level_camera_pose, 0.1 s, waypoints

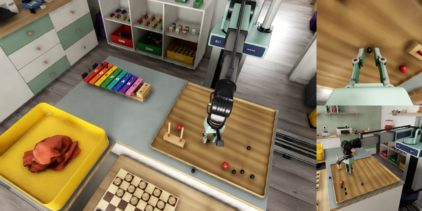R 231 778 462, 0 100 0, -100 0 -6, 27. Camera 812, 0 76 65, 100 0 0
R558694366500600500400500494027

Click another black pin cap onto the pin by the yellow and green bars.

R558698366
